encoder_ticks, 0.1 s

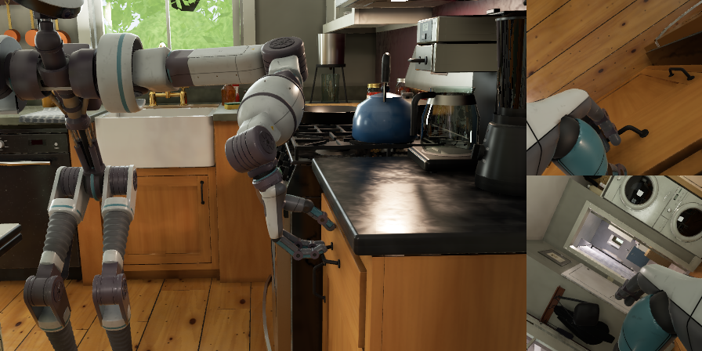R joints 66 42 -24 129 27 -39 121, 738 -83 1144, 37 93 6, 93 -37 3, 119, tips 21 -14 152, 30 130 154, 6 130 155. L joints -39 106 50 95 66 -79 -64, 618 723 808, -1 91 -42, 1 42 91, 29, tips 21 -33 153, 30 -82 155, 6 -82 155. Torso joints 345. Camera 1747 582 1198, -98 1 -22, 2 100 -2
2795,2531,1770,3511,2358,1607,3430,119,21,-14,152,30,130,154,6,130,155,1609,3250,2614,3129,2802,1153,1324,29,21,-33,153,30,-82,155,6,-82,155,345

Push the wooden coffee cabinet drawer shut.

2795,2530,1769,3511,2357,1606,3430,119,21,-14,152,30,130,154,6,130,155,1613,3245,2610,3112,2801,1163,1304,32,21,-30,154,30,-82,155,6,-81,155,345
